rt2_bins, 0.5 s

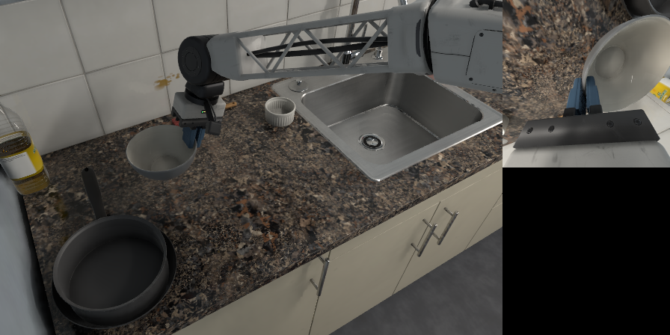R 917 458 172, 0 30 -95, 0 95 30, 6. Camera 267 685 761, 61 -36 -71, -50 -87 1

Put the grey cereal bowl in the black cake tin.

0 65 202 128 128 128 128 254
